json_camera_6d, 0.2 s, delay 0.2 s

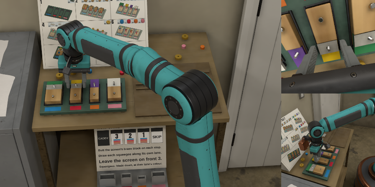R -239 -35 1737, -3 73 68, -100 2 -6, 48. Camera 1211, -1 -73 -69
{"arm": {"position": [-0.239, -0.035, 1.737], "rotation": [0.058, 0.680, -0.731, -0.998, 0.020, -0.061], "gripper": 0.048}}

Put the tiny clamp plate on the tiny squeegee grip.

{"arm": {"position": [-0.192, -0.071, 1.725], "rotation": [0.058, 0.681, -0.730, -0.998, 0.023, -0.058], "gripper": 0.048}}
